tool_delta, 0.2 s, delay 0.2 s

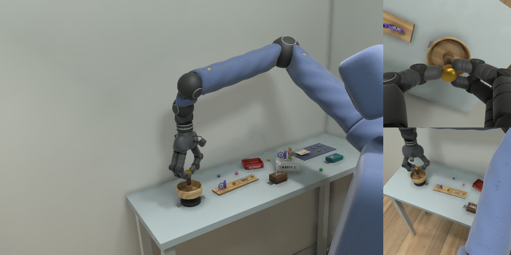R -55 540 1106, -1 100 0, -64 -1 -77, 13, tips 0 -19 158, 15 17 159, -15 17 160. Camera 1505, -3 30 95, 100 8 0

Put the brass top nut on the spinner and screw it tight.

R502500500500500577487t500509495i500491496m500492496
